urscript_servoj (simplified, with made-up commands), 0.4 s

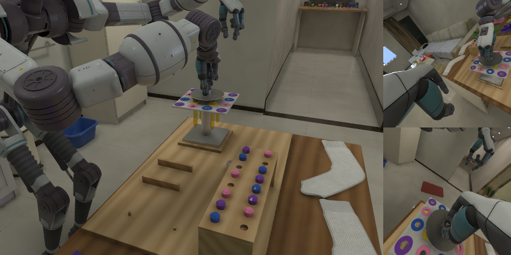R joints 105 18 -69 89 92 -73 -28, 705 167 216, 0 0 -100, -7 100 0, 7, tips 22 41 153, 23 82 154, 9 55 79. L joints 84 78 -32 105 90 -77 -2, 672 483 346, 1 0 -100, -91 42 -1, 17, tips 22 -32 153, 23 -85 155, 9 -54 93. Torso joints 410. Base. Camera 1095 -751 571, -39 80 -45, 90 44 -1
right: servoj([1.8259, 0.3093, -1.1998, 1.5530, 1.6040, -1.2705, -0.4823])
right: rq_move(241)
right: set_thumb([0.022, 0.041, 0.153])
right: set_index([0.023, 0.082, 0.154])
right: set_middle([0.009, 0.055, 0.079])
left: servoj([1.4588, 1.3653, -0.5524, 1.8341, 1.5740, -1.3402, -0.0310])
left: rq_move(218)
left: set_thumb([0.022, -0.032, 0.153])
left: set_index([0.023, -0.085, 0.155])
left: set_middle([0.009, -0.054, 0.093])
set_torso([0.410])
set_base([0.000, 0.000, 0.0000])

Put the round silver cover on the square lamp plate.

right: servoj([1.8233, 0.3082, -1.2006, 1.5512, 1.6028, -1.2693, -0.4842])
right: rq_move(255)
right: set_thumb([0.025, 0.059, 0.147])
right: set_index([0.025, 0.065, 0.150])
left: rq_move(219)
set_base([0.000, 0.000, -0.0001])
